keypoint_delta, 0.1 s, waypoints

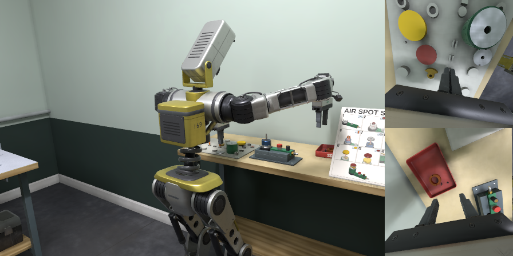R 594 383 1514, 0 100 0, -73 0 -69, 50. L 125 501 1717, 0 100 0, -64 0 -77, 2. Base. Camera 536, -1 23 97, 100 6 0

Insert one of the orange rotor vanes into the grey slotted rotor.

R500500500500500500500500500 L502453499497501497503501504 B500500500
